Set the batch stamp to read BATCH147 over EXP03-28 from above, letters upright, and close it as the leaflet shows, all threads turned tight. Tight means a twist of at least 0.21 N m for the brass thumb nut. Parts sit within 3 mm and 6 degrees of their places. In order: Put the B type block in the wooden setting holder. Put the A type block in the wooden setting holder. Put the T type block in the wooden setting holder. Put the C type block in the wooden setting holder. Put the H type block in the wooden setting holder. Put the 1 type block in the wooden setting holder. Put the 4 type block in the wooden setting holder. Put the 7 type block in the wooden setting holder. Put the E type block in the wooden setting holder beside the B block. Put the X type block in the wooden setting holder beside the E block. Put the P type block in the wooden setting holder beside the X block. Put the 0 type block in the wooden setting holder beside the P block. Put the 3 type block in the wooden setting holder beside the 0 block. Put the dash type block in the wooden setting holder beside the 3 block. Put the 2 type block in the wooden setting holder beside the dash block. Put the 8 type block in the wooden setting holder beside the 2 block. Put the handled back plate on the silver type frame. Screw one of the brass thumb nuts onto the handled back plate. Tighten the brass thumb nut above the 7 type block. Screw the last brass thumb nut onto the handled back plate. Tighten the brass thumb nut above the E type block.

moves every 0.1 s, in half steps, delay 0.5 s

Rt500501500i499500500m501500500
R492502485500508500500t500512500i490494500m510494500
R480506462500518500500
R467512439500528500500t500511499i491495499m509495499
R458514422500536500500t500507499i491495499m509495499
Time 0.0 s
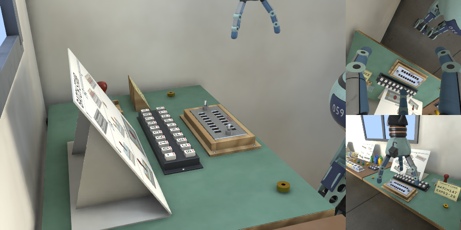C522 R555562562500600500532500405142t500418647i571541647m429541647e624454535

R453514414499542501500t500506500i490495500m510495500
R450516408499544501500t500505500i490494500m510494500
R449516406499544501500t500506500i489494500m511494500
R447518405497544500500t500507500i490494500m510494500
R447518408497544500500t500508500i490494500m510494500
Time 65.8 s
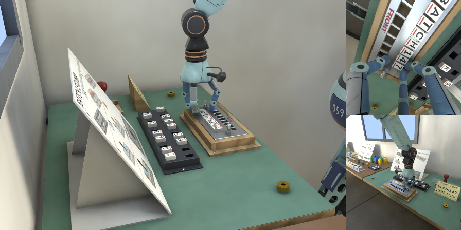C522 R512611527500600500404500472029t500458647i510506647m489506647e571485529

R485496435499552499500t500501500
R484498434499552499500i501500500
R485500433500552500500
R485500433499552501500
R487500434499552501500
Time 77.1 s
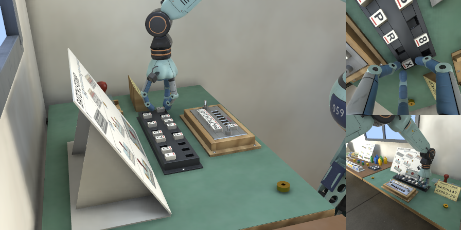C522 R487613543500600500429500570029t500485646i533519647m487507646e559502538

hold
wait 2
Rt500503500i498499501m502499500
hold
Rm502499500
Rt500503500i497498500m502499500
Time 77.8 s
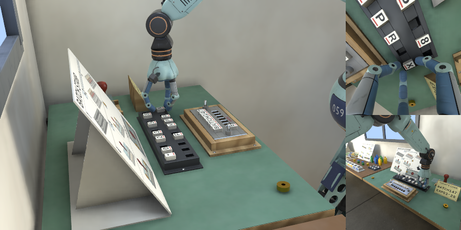C522 R488614543500600500429500570029t500485646i533519647m487507646e559502537

Ri497498500m502499500
Ri497498500m502499500
Ri497498500m502499500
Ri497498500
Ri496498499
Rt500502500
Rt500503499m502500500
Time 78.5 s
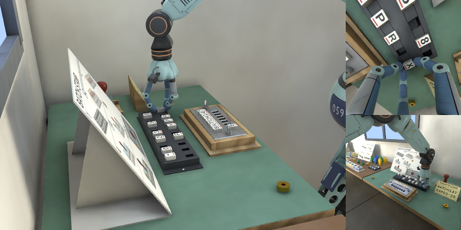C522 R488614543500600500429500570020t500490646i529516648m491505646e559502537

Rt500503500m503500500
hold
R500494500
R500484500t500501500m503500499
R500474500
R501468499
R512460489
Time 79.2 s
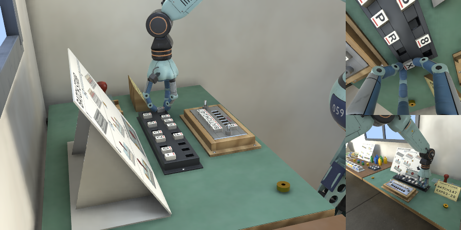C522 R488614543500600500429500570018t500491647i528517647m491505647e559502537

R527458479
R548468460
R565484447
R574494439
R577498436
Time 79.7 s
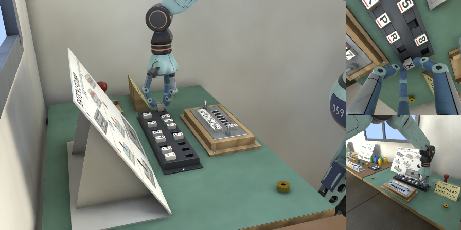C522 R488609543500600500429500570018t500491647i528517647m492505647e561499537

R577500436
R574500439
R576500441
R577500439
R573500440
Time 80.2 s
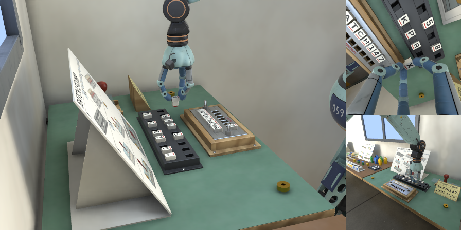C522 R502602531499600500429500570018t500491647i528517647m492505647e571485531

R564502446
R551508458
R538512471
R519508486
R506502495
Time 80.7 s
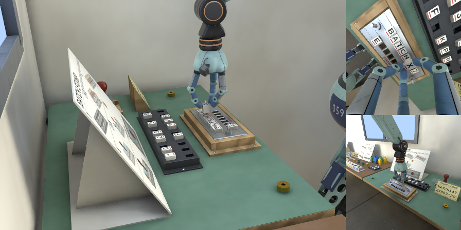C522 R523602514499600500429499570018t500491647i528517647m492505647e582475524

hold
hold
R500510500498502494500
R499520499496504490500
R499524499496502493500
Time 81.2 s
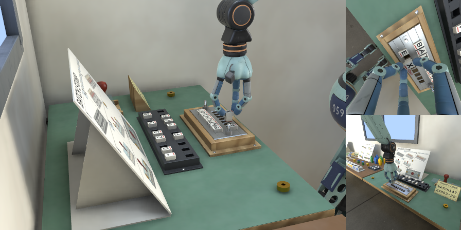C522 R536603504500600500429500570018t500491647i528517647m492505647e587472519

R500522500
R501518499
R500518500
R500514500
R500508500
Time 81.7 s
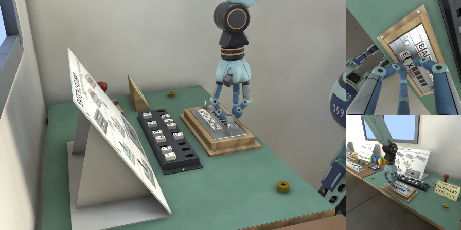C522 R536606504504600498430504572018t500491647i528517647m492505647e585474519

hold
hold
hold
Rt500497500i503502500m498501500
hold
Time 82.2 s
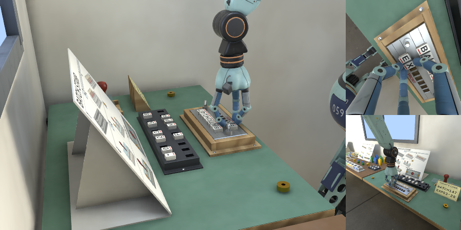C522 R536611504505600498430505571018t500491647i528517647m492505647e581477518

hold
Rt500497500i503502500m498501500
Ri504502500m498501500
Rt500497499
Rt500497500i504502501
hold
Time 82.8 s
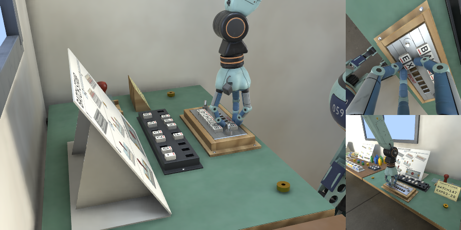C522 R536611504505600498430505571022t500489647i530517647m490506647e581477518

hold
R499490501
R496476501
R486468505
R472468511i499500499m499500500
R448478520501500501500i499499499
R428490524t500501499
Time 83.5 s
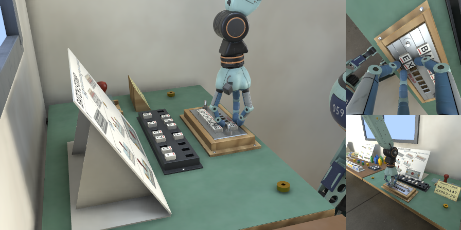C522 R536611504504600498430505571028t500484647i531518647m488507647e581477518

R416496529503500503500
R412498530501498504500m499501500
R412500530501498504500
R412502530
R417508531501500504500
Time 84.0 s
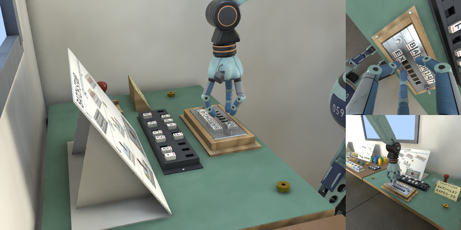C522 R527604507504600498430504571029t500484647i533519647m488507647e580477521

R431518524501498504500
R454528517m500500499
R475534509
R491534502
R497530500
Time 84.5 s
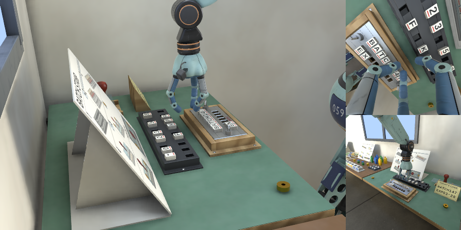C522 R503604515502600499429502571029t500485646i533519647m487508647e569488525

R500520500501500501500
R500510500
hold
hold
hold
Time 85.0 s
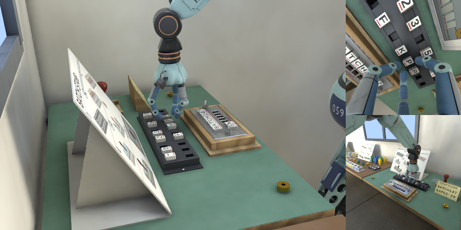C522 R494611518501600500429501570029t500485646i533519647m487508646e563496525

Rt500503500i497499500m502499500
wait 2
Rt500503500i498498500m502499500
Ri498498500m502499500
Ri498498500m502499500
Ri497498500m502499500
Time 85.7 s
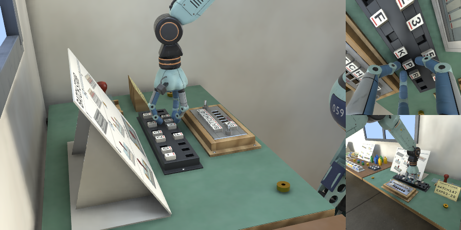C522 R494614518500600500429500570027t500486646i532518647m488507646e563498525

hold
R500502500t500502500m501499500
Rt500503500i497499500m502499500
hold
Rm502499500
R500500500
R500494500t500500499m502499499
R500484500
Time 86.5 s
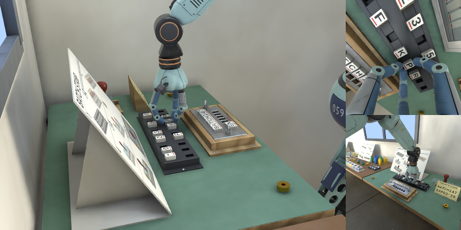C522 R494614518500600500429500570019t500490647i528516647m491505647e563498525

R500474500
R503468500t500499500m500501500
R516460497m499502500
R535456491
R563468484t500500501m500503500
R586486479t500502500
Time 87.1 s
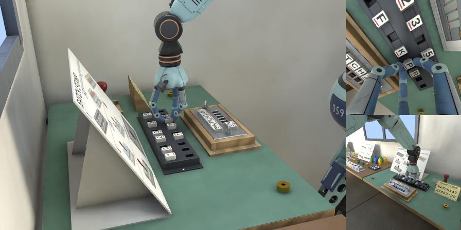C522 R494611518500600500429500570018t500490646i528517648m492504647e563497525

R596496476m502501500
R596498476
R595500477
R586502479
R570508483
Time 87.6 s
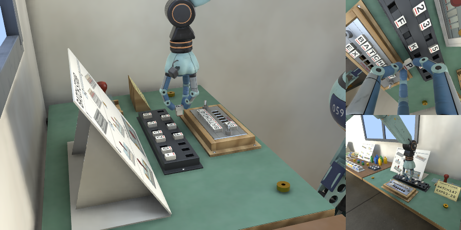C522 R507602515500600500429500570020t500490647i527516648m490507647e574483524

R550512487
R526508493
R507502499
hold
hold
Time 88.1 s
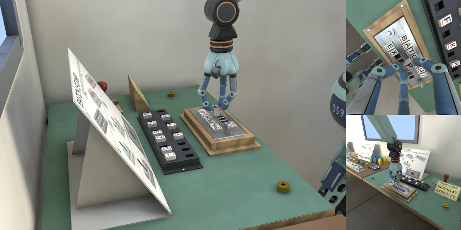C522 R530602510499600500429499570020t500490647i527516648m490507647e584474522

R500500497499508499500
R499502496496516496500
R499502496498520494500
R499502496499518496500
R500510497497510497500
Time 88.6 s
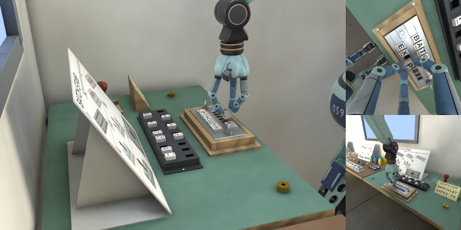C522 R535603509500600500429500570020t500490647i527516648m491507647e586472521

R500518500
R500522500500500500500
R500520500
R500518500
R500518500
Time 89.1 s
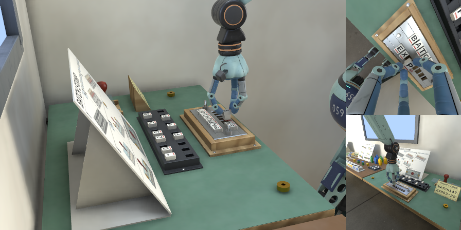C522 R535604508503600498439504579020t500490647i527516648m491507647e585473521

R500514500
R500508500
Rt500499500m502496499
Rt500498500m502494498
Rt500497500m503494498
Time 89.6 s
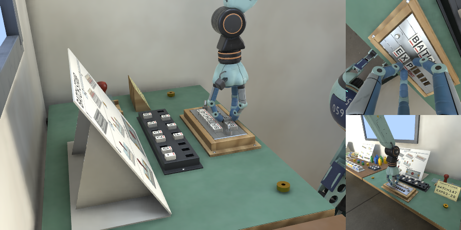C522 R535610508504600498440504580020t500490647i527516648m491507647e581476520

hold
Rt500498499i503502500m498501500
Rt500498499
Rt500498499m498502500
Rt500497500i503502500m498502500
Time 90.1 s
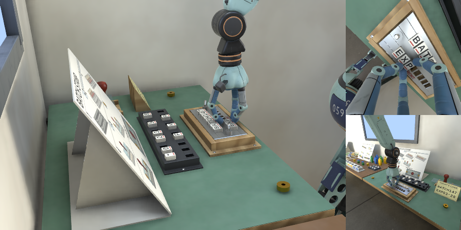C522 R535611508504600498440504580018t500490646i527516648m492502646e581477520

Rt500496501i504502501
Rt500495502i505502501m498502500
Rt500498501m497502500
Ri505502501
Rt500501500
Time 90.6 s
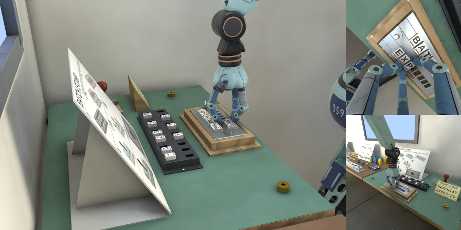C522 R535611508504600498440504580021t500488645i529517648m490503646e581477520

hold
hold
R497488500
R496476498
R487468488i502501500
R470466476500498500500i500500499m500501500
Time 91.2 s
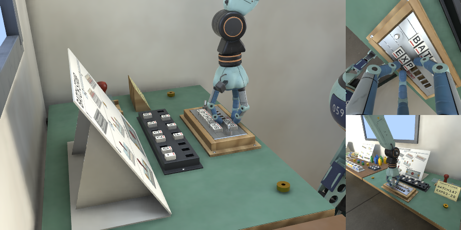C522 R535611508503600498440504580027t500484646i529517648m487506646e581477520

R447476456501494501500i500500499
R428490441501492501500
R419498433501492501500i500500499
R416500433501492501500m500501500
R415500431501490504500
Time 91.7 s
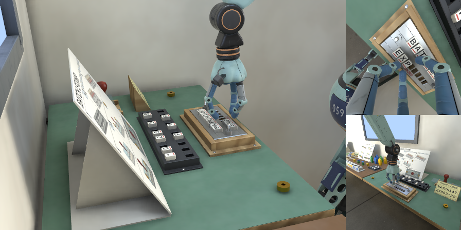C522 R532606506503600498439504579030t500485646i533519648m486506646e583475520

R419500433501490504500
R423506435500492503500
R430514442498494504500
R448528460498496504500
R472538477500498503500
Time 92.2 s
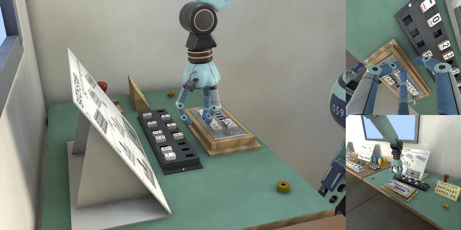C522 R512603489503600500434502575030t500485646i533519647m487507646e575484513

R489538491
R496530498
R499520501
R500510500
R501504501
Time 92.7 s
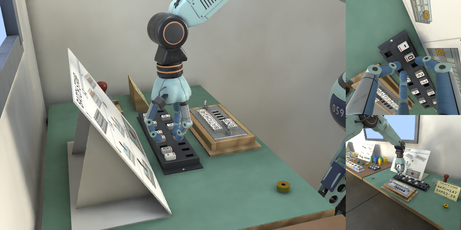C522 R494608475501600500429500571030t500485646i533519647m487508646e565503505

hold
R500500500
hold
Rt500503500i497498500m502499500
Ri498499500
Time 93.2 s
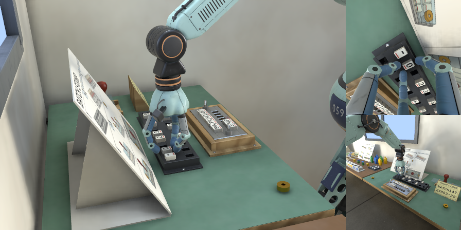C522 R493614474500600500429500570030t500485646i533519647m487508646e563508503

hold
Rt500503500i498499500m502499500
Rt500503500m502499500
Rm502499500
Ri498499500m502499500
Rm502499500
Ri498499500
Ri498499500
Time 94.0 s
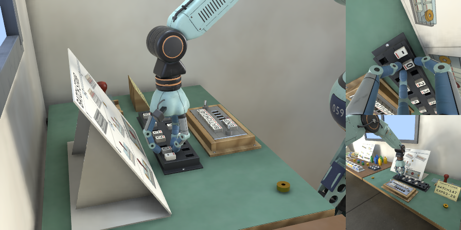C522 R493614474500600500429500570025t500488646i531518647m488507646e563508503

Rt500500501i498499501
Rt500501500
Rt500502500
R500500500m502499500
R500494500t500501500
R500484500m501500500
R500474500t500499500
R503466503
R515460514t500498499
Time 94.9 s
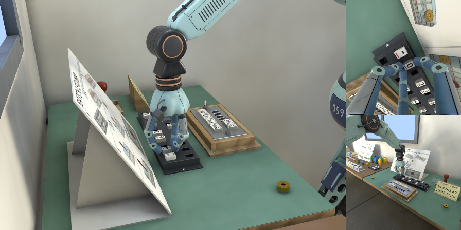C522 R493614474500600500429500570019t500490647i529516648m491505646e563508503

R528458529m499501500
R548468548t500500499
R566486565t500501500
R574496571
R576500574m501500499
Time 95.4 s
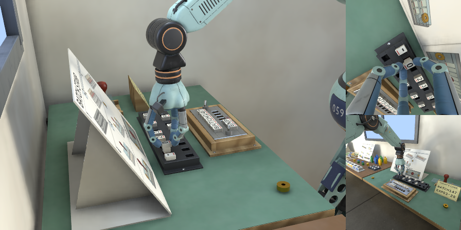C522 R493608474500600500429500570019t500490647i529517648m492505647e564505504

R576500574
R574500574m501499500
R571500571
R567502566
R554508551
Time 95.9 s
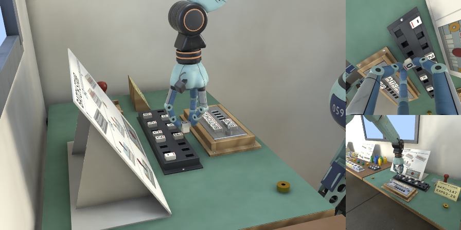C522 R508602488499600500429500570020t500490646i528516648m490506647e574487512

R538512536
R520508520
hold
hold
hold
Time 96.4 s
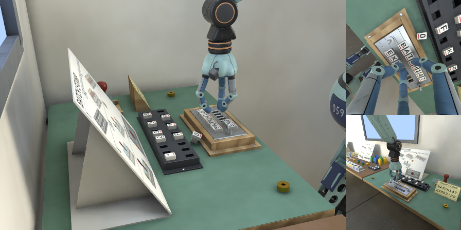C522 R528602508499600500429500570018t500490646i527516648m491505647e584474521

hold
hold
hold
Rt500488500i498499499m492505500
Rt500488499i499499498
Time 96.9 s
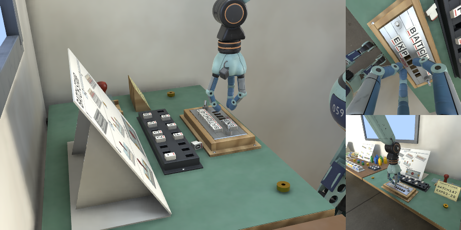C522 R533604513500600500429500570018t500490646i527516648m492505647e586472523

Rt500487500i499499499m483510506
Rt500488500m483510505
Rm482510504
Rm482511502
Rm482511501
Rm481511500
Rm481511498
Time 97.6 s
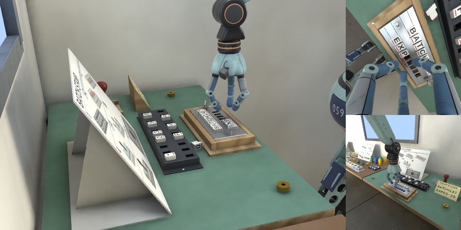C522 R533604513500600500429500570031t500478646i526515647m483510648e586472523

Rm481510497
Rm481510495
Rm482510494
R497500500500498500500m482510492
R488502489500486500500m483510491
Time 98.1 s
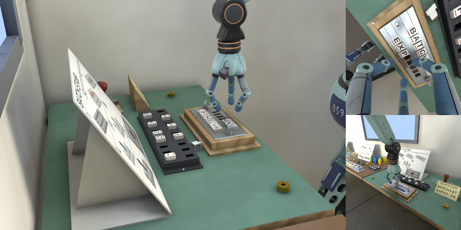C522 R533604513500600500429500570060t500470646i526515647m453527653e586472523

R477504480501470501500m484510490
R472504474500450503500m486508490
R470504473500434503500
R469504474498428504500
R469504474498424504500
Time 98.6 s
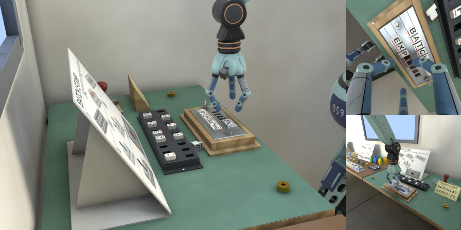C522 R533604513500600500429500570079t500470646i526515647m428541646e586472523

R470504473498426504500
R470504473498426504500
R469504474498426504500
R469504474497426503500
R469504474497426503500
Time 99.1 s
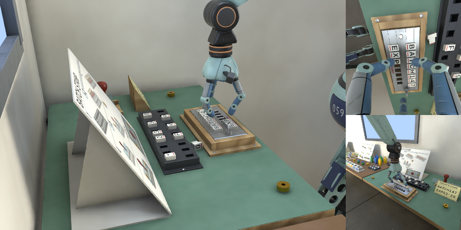C522 R526605506498600499404498527093t500470646i526515647m410552634e582476520

R469504474497426503500
R470504473496426501500
R470504473496426501500
R469506474496426501500
R470512476496430501500
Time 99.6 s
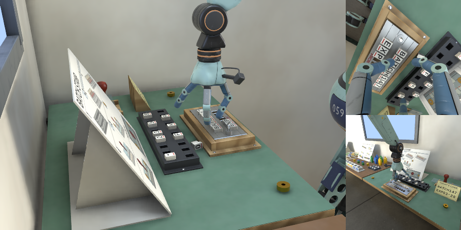C522 R516606498497600495413495451094t500470646i526515647m409552634e576482517

R477518480497456500500
R484524485
R491516492500498500500
hold
hold
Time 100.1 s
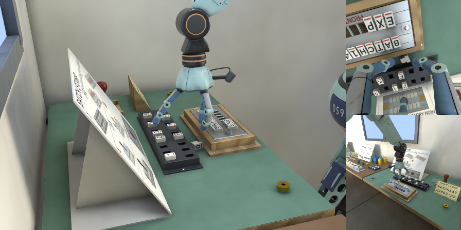C522 R509607492501600491459492409094t500470646i526515647m409552634e572488515

hold
R500500500
hold
hold
hold
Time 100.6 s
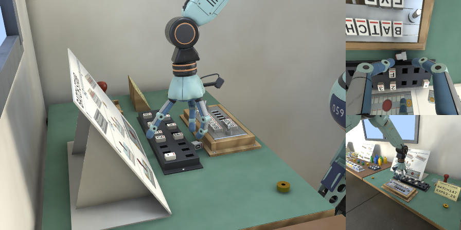C522 R505611488504599490478491403094t500470646i526515647m409552634e568494513

hold
R501520501
R503538503
R501540504500502500500
R500532503
R500520500
hold
Rt500500501
